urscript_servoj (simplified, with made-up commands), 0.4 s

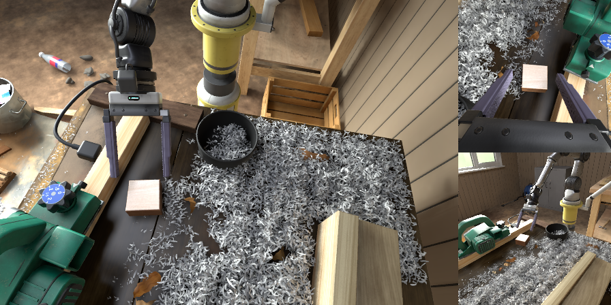R joints 19 -16 85 74 -73 -24 -130, 487 -71 867, 74 16 -65, 21 -98 0, 80. Camera 680 86 1320, -50 -1 -87, -15 99 8
servoj([0.3383, -0.2846, 1.4885, 1.2893, -1.2727, -0.4268, -2.2774])
rq_move(0)

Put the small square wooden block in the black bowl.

servoj([0.3031, -0.0829, 1.4952, 1.1563, -1.0922, -0.4411, -2.4528])
